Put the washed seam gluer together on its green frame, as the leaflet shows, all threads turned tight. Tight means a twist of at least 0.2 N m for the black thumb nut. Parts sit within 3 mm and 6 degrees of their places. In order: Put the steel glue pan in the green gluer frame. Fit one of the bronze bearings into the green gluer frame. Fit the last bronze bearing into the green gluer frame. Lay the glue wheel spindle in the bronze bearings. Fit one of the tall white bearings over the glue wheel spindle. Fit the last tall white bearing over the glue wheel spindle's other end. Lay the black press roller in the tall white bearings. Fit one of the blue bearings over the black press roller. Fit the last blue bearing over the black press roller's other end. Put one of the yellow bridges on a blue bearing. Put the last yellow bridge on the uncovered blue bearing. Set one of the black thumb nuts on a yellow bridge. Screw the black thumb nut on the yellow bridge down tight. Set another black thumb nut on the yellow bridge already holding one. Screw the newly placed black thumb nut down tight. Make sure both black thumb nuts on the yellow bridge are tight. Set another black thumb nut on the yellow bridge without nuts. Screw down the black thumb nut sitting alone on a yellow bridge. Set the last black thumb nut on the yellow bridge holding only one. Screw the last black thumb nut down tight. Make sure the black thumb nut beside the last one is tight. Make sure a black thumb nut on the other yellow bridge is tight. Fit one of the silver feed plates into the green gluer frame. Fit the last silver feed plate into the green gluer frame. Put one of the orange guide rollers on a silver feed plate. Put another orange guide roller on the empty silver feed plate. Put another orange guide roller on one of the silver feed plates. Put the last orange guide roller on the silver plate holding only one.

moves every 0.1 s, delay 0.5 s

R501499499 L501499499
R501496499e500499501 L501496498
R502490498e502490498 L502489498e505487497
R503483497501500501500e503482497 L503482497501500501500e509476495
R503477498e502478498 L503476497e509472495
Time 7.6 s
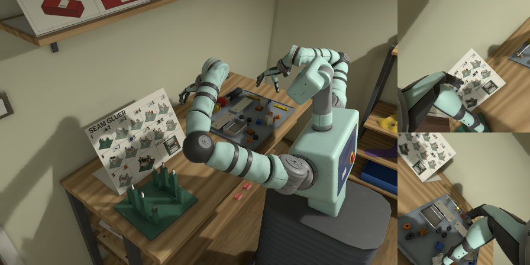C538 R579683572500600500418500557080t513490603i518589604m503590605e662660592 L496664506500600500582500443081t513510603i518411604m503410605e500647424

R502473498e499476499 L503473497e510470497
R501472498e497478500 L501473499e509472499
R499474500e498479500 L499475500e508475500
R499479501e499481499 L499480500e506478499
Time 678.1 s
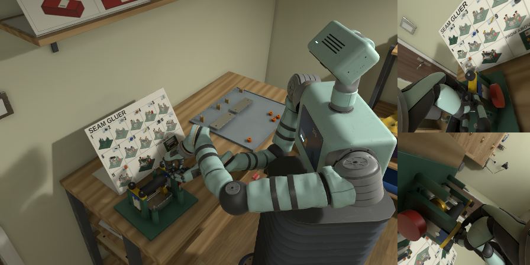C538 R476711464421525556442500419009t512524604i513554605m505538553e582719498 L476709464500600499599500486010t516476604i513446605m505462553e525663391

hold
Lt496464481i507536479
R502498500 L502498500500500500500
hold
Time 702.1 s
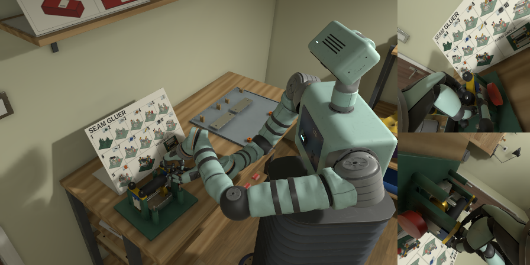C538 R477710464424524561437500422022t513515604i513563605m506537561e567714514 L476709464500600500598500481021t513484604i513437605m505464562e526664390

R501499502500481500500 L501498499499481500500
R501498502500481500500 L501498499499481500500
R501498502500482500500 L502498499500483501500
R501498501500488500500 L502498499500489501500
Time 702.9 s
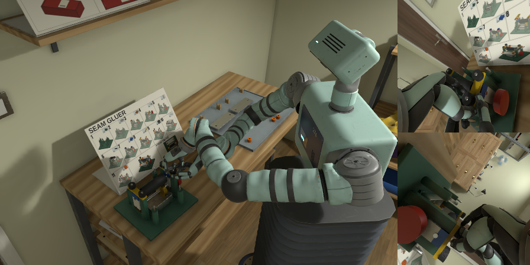C538 R477711465403524510490500401021t513516604i513562605m506536562e559697547 L476709465500600500592500538021t513484604i513437605m505464562e528664405

Ri500495500 Li500505500
Rt500504500i500495500 Lt500496500i500505500
Rt500504500i500495500 Lt500497500i500505500
Rt500504500i500500499 Lt500497500i500505500
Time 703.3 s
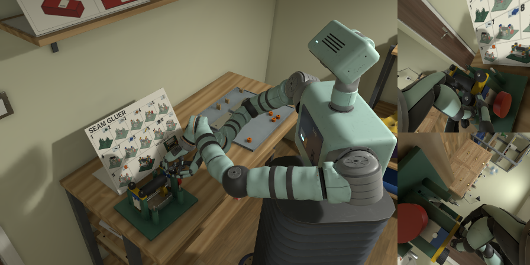C538 R477710465403524503497500400021t513516604i513562605m506536562e559695548 L476709465500600500590500544021t513484604i513437605m505464562e528664406

Rt500504500i500501500 Lt500496500i500500499
Rt500507498i501491498 Lt500501500i500502499
Rt502521493i504476492m500500498 Lt501487496i502516495m500500499
Rt504533484i506465482m500500497 Lt503473490i505530488m500500498
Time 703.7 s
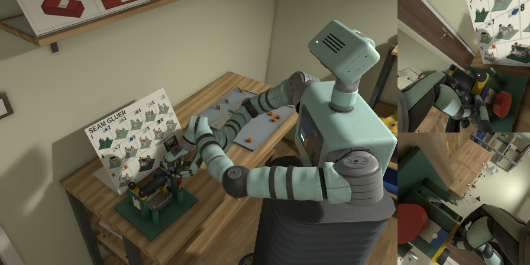C538 R477711465403524503497500400013t513521604i513557606m506536562e559695548 L476709465500600499590500544014t513480604i513443606m505464562e528664406

R501498499500501500500t505536481i506463479 L502499499500501500500t503469487i506533484m500500497
R501499498500505500500m500500497 L502498499500506500500t503469486i506532483
R501499498500510500500 L502498499500510500500t504465483i507535480m500500497
R501498497500513500500m500500497 L502498499501512500500i507536479
R501498497500513501500 L502499499501513500500m500500497
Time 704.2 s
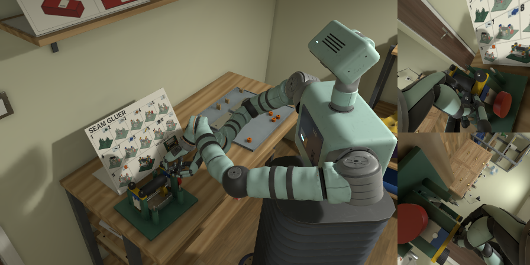C538 R477710465403524503497500400009t513524604i515555605m506536561e559695548 L476709465500600499590500544011t513478604i513445605m505464561e528664406

R501498498500513501500 L501499500500513500500
R501498498500513500500i507466481m500500497 L501498500500513500500t501465482m500500497
R501498499501513500500e503514475 L502498500500513500500
R501498499501514500500 L502499500500513500500e497497489
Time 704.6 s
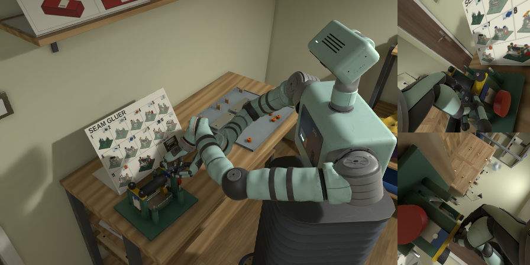C538 R477711465404525510489500401009t512524604i513555605m506537558e560698545 L476709464500600499593501537009t514477604i513446605m505464558e528664404

R501498499500514500500 L502498501500513499500t499466483m500499499
R501498499500513500500m500501499 L502498501500512500500
R501498500500508501500 L502499501500507500500
hold
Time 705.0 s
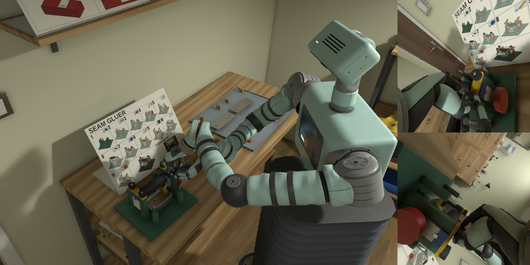C538 R477711464408524530469500405010t512523604i513554605m506537555e563708533 L476709464499600500599501516009t517476604i513446605m505464555e527664397

R502498501500502500500 L502498501
hold
hold
R501498500500505500500t507538480 L502498501500505500500t498466483i508536478m500499499
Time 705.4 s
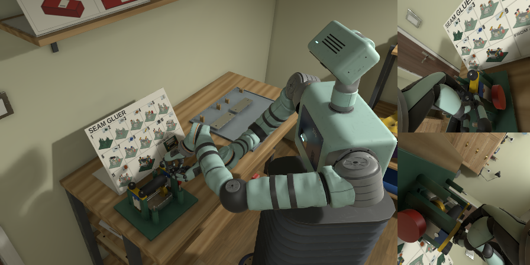C538 R477711464414525545453500412010t512523604i513554605m506537554e565711524 L476709464500600500600500499009t517476604i513446605m505463553e526663394

R501498500500510500500 L502499501500510500500
R501498499500512501500 L502499500501511500500
R501498499500512501500 L502498500500511500500
R501498500500511500500 L502498501500511500500
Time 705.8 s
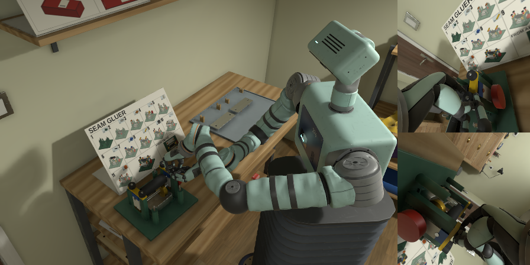C538 R477711464415524548451500413010t512523604i513554605m506538553e566712523 L476709464500600499600500497009t517476604i513446605m505463553e526663393

R501498500500511500500 L502498501500510500500t497466483
L502498500500506500500
R502498501500503500500
L503499501500501500500
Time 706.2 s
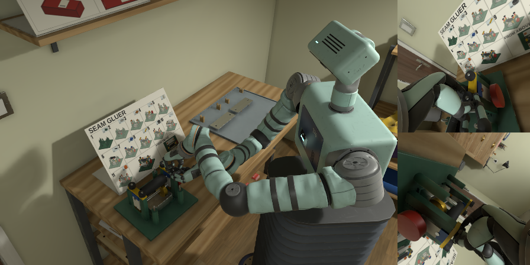C538 R477711464422524558440500420010t512523604i513554605m506537553e567714513 L476709464500600500599500484010t517476604i513446605m505462552e526664390

hold
R502498500500500500500
Lt496466483i508537478
hold
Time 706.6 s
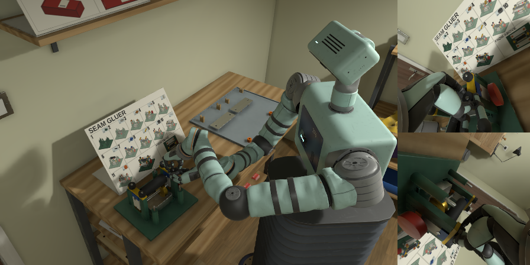C538 R477711464429524566432500427010t512523604i513554605m506537553e567715508 L476709464500600500596500474010t517476604i513446605m505462552e526664388

hold
R502498500500500500500
hold
Lt495466483i507537477
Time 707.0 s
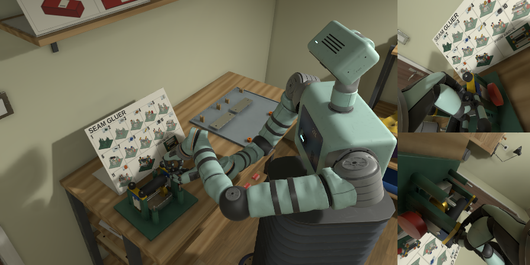C538 R477711464429525566432500426010t512523605i513554605m506537553e567715508 L476709464500600500596500473010t517476604i513446605m505462552e526664388

hold
R502498500500500500500
hold
L502498500
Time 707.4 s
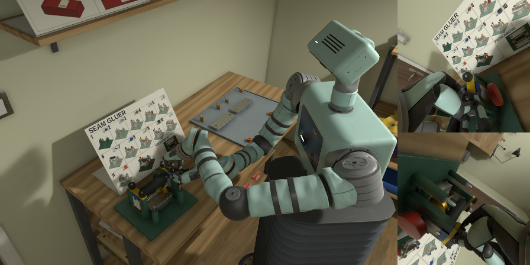C538 R477711464428525565433500425010t512523605i513554605m506537553e567715509 L476709464500600500596500474010t516476604i513446605m505462552e526664388

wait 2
Rt504523492i503480493 Lt497480493i504523491
Rt500502500i500498500 Lt499498500i500502500
Rt500499500i500501500 Lt500501500i499499500
Rt500499500i500501500 Lt499501500i499499500
Rt500499499i500501499 Lt499502499i500499499
Rt500498500i500502500 Lt499503499i500499499
Rt500493499i500507500m500499503 L501499500t498507500i500495499m500501503
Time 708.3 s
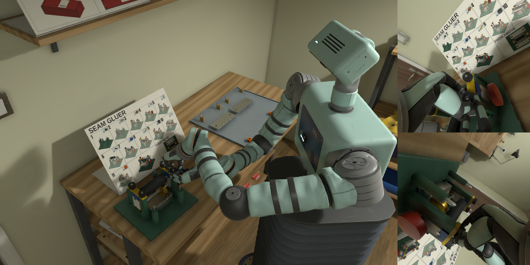C538 R477711464427525564434500425010t512522605i513554605m506537553e567715509 L476709464500600500596500474010t516476604i513445605m505462552e526664388

Rt501495500i501509501m500499506 Lt498505501i500494500m500502506
Rt501497500i500506500m500499506 Lt498503501i501497500m500501507
Rt501500500i500500501m499500506 Lt498501500i500499500m500500506
R501499500500498501500i500498500 L501498499500497500500i500501500m500500504
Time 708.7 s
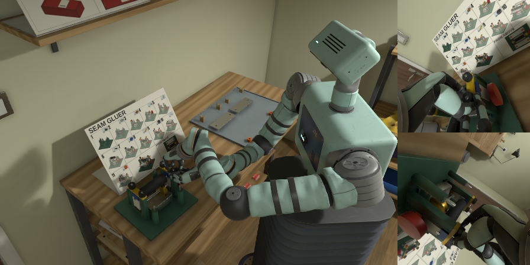C538 R477711464428525565433500425015t512520605i512557605m506537553e567715509 L476709464500600500596500473014t516479604i512442605m505462552e526664388

R502499501500492501500t500501500 L501498499500489500500t499500500
R503498503500485500500m500500501 L501499500500483500500
R503498504500482500500 L501499501500481500500m500500501
R502499503500481500500 L502498501500481500500
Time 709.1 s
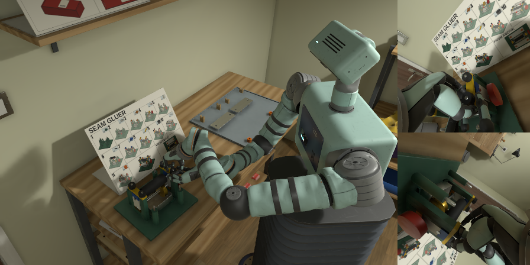C538 R477711464428525565433500426023t512515604i513565605m506536559e567715509 L476709465500600500596500473021t514484604i513437605m505464559e526664388

R502499502500481500500 L501498500500481501500
R501498502500481500500 L501498499500481501500
R501498502500481500500 L502498499500481500500
R501498502500480500500 L501498499500481500500
